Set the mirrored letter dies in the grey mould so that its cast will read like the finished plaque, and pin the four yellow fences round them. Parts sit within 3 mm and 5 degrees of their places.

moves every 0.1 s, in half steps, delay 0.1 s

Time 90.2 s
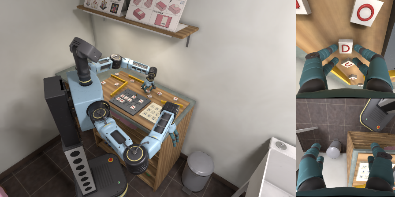C541 R538706403500600500416500555112t519434631i519566631m481566631r481434631e498659338 L510738560484596524417500444036t518526631i519474631m481474631r481526631e445666549

Lt500488497i500518495m500518495r500482495
Lt500495500i500505500m500505500r500495500
Lt500501501i500499501m500503501
Lm500500502r500500502
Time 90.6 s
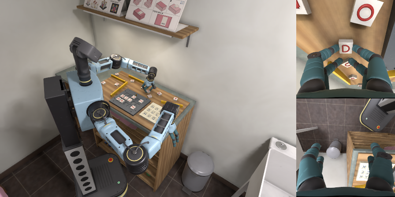C541 R538706403500600500416500555112t519434631i519566631m481566631r481434631e498659338 L510738560484596524417500444026t518521631i519479631m481485629r481515629e445666549

Lt500490496i500516495m500511496r500489496
Lt500479491i500531485m500527486r500473486
L497496500t500471485i500541475m500535476r500465476
L497486498t500473487i500540476m500527481r500474482
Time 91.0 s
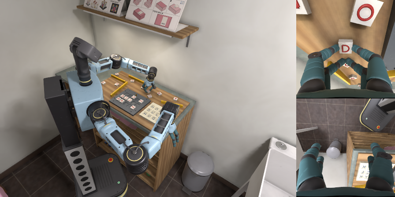C541 R538706403500600500416500555112t519434631i519566631m481566631r481434631e498659338 L510738560484596524417500444024t518520630i519480631m481495627r481505626e445666549

L495470494501504498500t500473487i500541475r500475483
L489454479502516501500
Re502500501 L482446458503532502500e483462515
L470450424505556506500
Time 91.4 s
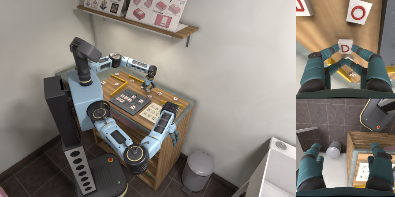C541 R538706403500600500416500555112t519434631i519566631m481566631r481434631e498659338 L510733558485596525414500449023t518519630i519480631m481495626r481505626e443664550

L459462395508578509500
L451478374510592510500
L448490364511600509500
L445500359512602507500
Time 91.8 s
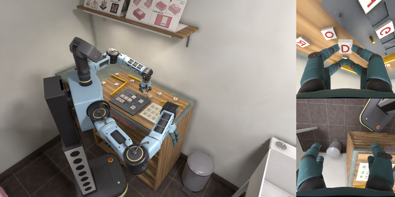C541 R538706403500600500416500555112t519434631i519566631m481566631r481434631e498659338 L503727541495593536400498492023t518519630i519480631m481495626r481505626e439658553

L446506360512600504500
L450512375510588503500
L460512398509570502500
L471512432506546502500
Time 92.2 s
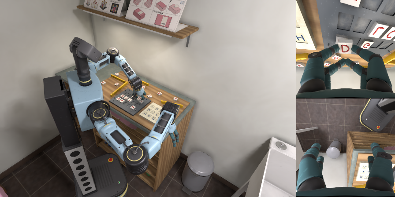C541 R538706403500600500416500555112t519434631i519566631m481566631r481434631e498659338 L496728518515590540412494547023t518519630i519480631m481495626r481505626e440655553

L484510462502526501500
hold
hold
hold
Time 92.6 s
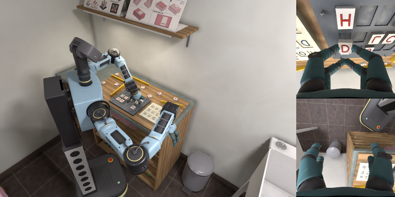C541 R538706403500600500416500555112t519434631i519566631m481566631r481434631e498659338 L493729511521590539420493560023t518519630i519480631m481495626r481505626e442655551

hold
L497508500500502500500
L496516499
L494522501
L494522501
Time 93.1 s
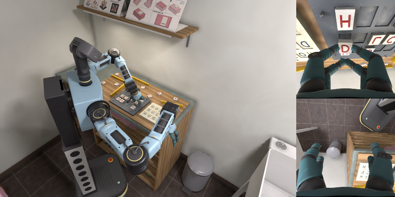C541 R538706403500600500416500555112t519434631i519566631m481566631r481434631e498659338 L493731511521590539421493561023t518519630i519480631m481495626r481505626e442656551

L497516500
L497512500
L498506496
L499502494
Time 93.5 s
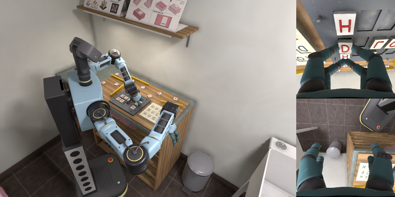C541 R538706403500600500416500555112t519434631i519566631m481566631r481434631e498659338 L493734511521590538421493561023t518519630i519480631m481495626r481505626e443658551

L499500494
Lt500474488i500541474
hold
hold
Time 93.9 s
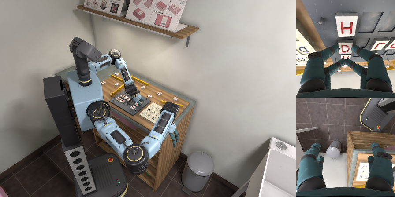C541 R538706403500600500416500555112t519434631i519566631m481566631r481434631e498659338 L493734510521590538421493561023t518519630i519480631m481495626r481505626e444658550

L496500502494500498500t500486495i500523490m500514492r500486492
L496502502488500499500t500499500i500499500m500499500r500499500
L496502505486500499500t500502500i500498500m500498500r500502500
L496502505487500500500t500504500i500496500m500496500r500504500
L498502503t500506500i500494500m500489502r500513502
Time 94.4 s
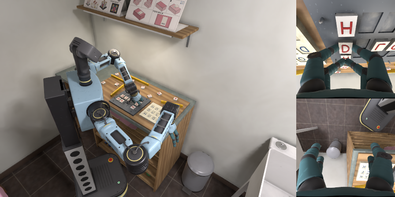C541 R538706403500600500416500555112t519434631i519566631m481566631r481434631e498659338 L493734511522592533421497561028t518521630i519478631m481492627r481507627e440658553

Lt500508500i500494500m500486503r500515503
Lt500504500i500494500m500486503r500515503
Lt500500501i500495501m500489503r500510503
Li500496500r500507502
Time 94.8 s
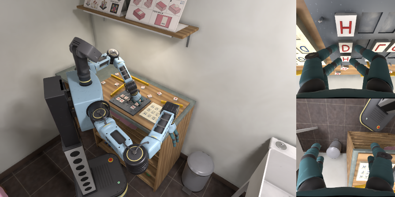C541 R538706403500600500416500555112t519434631i519566631m481566631r481434631e498659338 L493735511522593531421498561039t518528630i519473631m481481629r481519629e439658553

Lm500496501
Li500497500
L499500502
L499502502m500499500
Li500499501
hold
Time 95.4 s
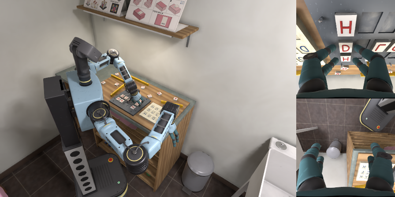C541 R538706403500600500416500555112t519434631i519566631m481566631r481434631e498659338 L493735511522593531421498561039t518526631i519471631m481474631r481526631e439658553

Li500500501
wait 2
L498488503i500500501
L501474508499496502500
L513456523499480502500i500502500
L527448544497462500500
